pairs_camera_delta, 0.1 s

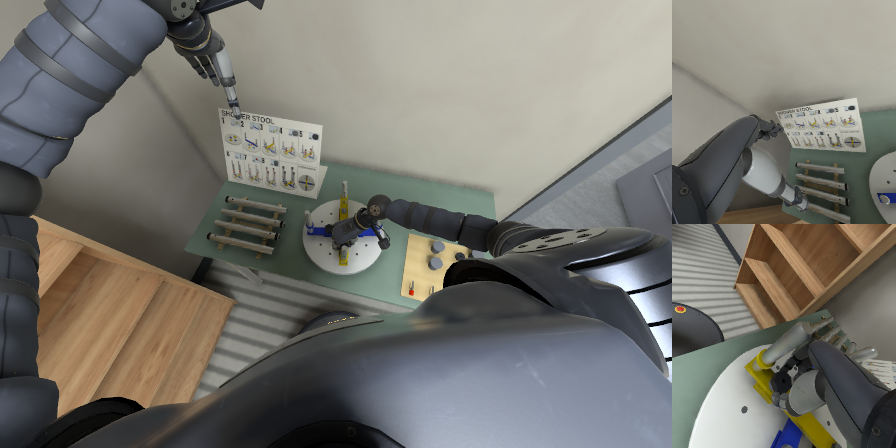R 28 80 789, 0 47 88, -97 22 -12, 16, tips 13 25 125, 17 67 125, 6 45 69, -10 41 62, -22 40 56. L -211 -263 457, 0 47 88, 34 83 -44, 96, tips 15 12 123, 21 -106 124, 4 -106 125, -13 -107 122, -28 -104 102. Base. Head -20 62. Camera 820, 0 -47 -88

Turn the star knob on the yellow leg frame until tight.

R: position x=+0 y=+0 z=-1 rotation rx=+0.0 ry=+0.0 rz=+0.0 grip=-2 thumb thumb_x=+2 thumb_y=-1 thumb_z=-1 index index_x=-1 index_y=+2 index_z=+0 middle middle_x=+0 middle_y=+0 middle_z=-1 ring ring_x=+0 ring_y=+0 ring_z=+0 little little_x=+0 little_y=+0 little_z=+0 | L: position x=+0 y=+0 z=+0 | base forward=+0 left=+0 turn_left=+0.0 | head pan=+0.1 tilt=+0.0
